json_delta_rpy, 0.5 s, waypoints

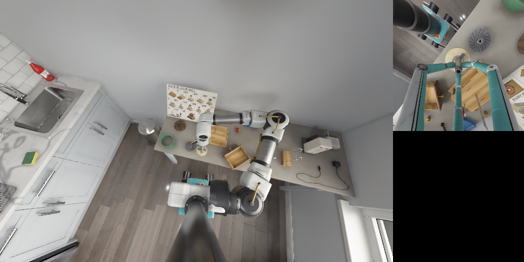R 331 -3 142, -1 0 -100, 100 6 -1, 15, tips 0 -14 198, 11 7 198, -13 7 198. Base. Camera 41 0 1080, 40 5 -91, 11 -99 0

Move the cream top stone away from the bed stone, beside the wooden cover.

{"arm": {"position": {"x": 97.9, "y": 71.5, "z": 18.9}, "grip": 0.00, "thumb": {"thumb_x": 0.0, "thumb_y": 13.0, "thumb_z": -4.4}, "index": {"index_x": -16.6, "index_y": -10.5, "index_z": -7.5}, "middle": {"middle_x": 16.5, "middle_y": -9.9, "middle_z": -7.1}}}
